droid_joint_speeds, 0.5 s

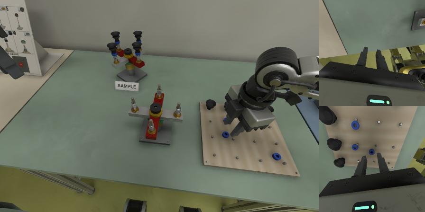R joints 79 51 -88 122 -100 88 -37, 362 -177 867, 0 0 -100, -95 -31 0, 30. L joints 98 80 -71 119 -75 112 20, 330 350 1052, 0 0 -100, -38 -93 0, 25. Torso joints 376. Base. Camera 115 9 1243, 62 7 -78, 12 -99 0

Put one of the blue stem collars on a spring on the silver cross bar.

[-0.08, -0.02, -0.12, -0.06, -0.13, -0.13, -0.01, 0.72, 0.00, 0.00, 0.00, 0.00, 0.00, 0.00, 0.00, 0.78, 0.001, 0.000, 0.000, 0.000]
